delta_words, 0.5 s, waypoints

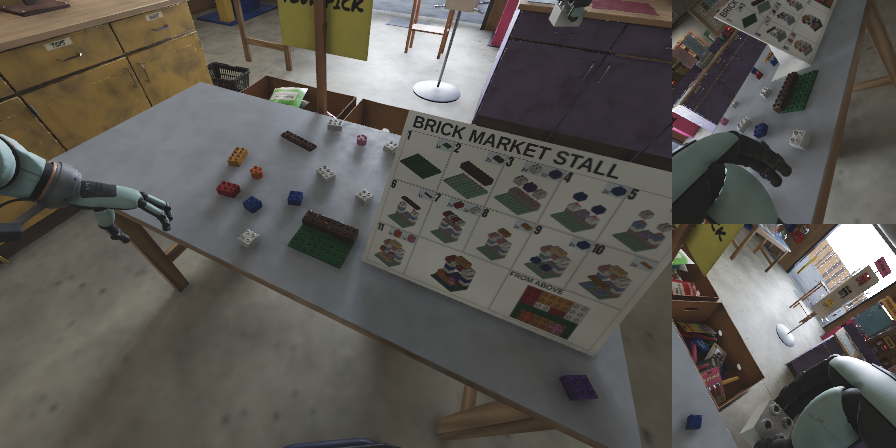R 337 92 489, 9 99 5, 19 -7 98, 26, tips 12 19 104, 17 57 105, 3 57 105. L -328 379 298, 0 100 0, -87 0 -49, 51, tips 13 -7 104, 18 -71 105, 3 -71 105. Base. Camera 1271, 1 77 64, 100 -2 0

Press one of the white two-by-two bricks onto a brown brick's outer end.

R left 171 down 58 near 22 tipaway 1 ccw 4 tipright 2 close 15t503527491i500482494m500490497 L left 1 down 1 away 1 tipaway 0 close 1t500500500i500500500m500501500 B500500500
